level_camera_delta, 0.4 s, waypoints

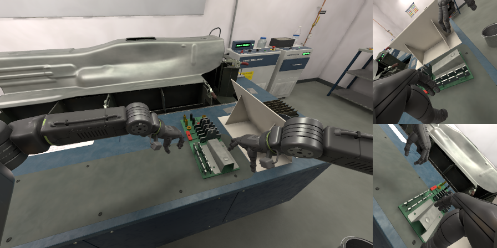R 184 391 286, 0 100 0, -50 0 87, 81, tips 13 -11 103, 20 89 104, 5 90 105, -8 33 56, -18 32 50. L -47 414 348, -1 100 -1, -80 -1 -60, 33, tips 13 -16 105, 20 -60 106, 5 -63 105, -8 -33 56, -18 -33 50. Base. Head 0 40. Camera 1330, 0 65 76, 100 0 0

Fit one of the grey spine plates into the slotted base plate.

R500500500500500500500t500500500i500500500m500500500r500500500l500500500 L603518544501533499483t500491500i500508500m500510500r500500500l500500501 B500500500 E501500
